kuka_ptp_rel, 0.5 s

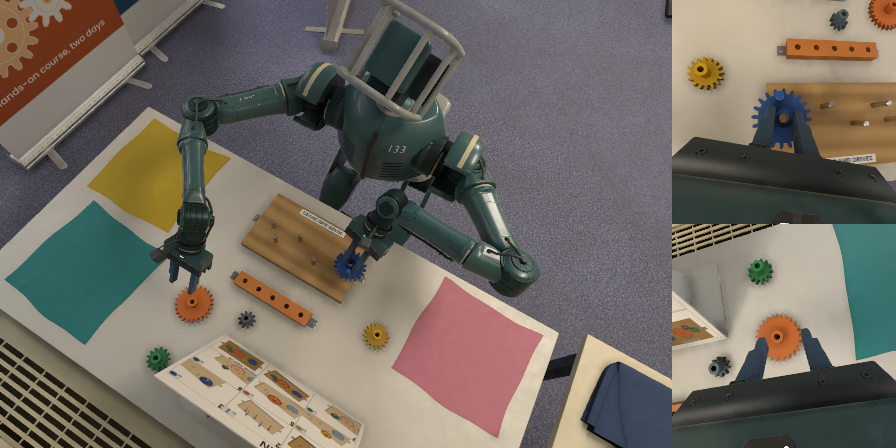R joints 96 41 -92 82 -107 68 44, 648 -236 903, 54 1 -84, 0 -100 -1, 47. L joints 106 42 -91 139 -108 83 85, 380 96 914, 52 -13 -84, -23 -97 0, 24. Torso joints 259. Base. Camera 763 208 1955, -39 -17 -90, -51 86 6

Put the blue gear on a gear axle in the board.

L: PTP_REL {A1 -1.48, A2 -6.04, A3 -1.20, A4 0.96, A5 -2.88, A6 -1.80, A7 0.97}
L: GRIP(1.0)
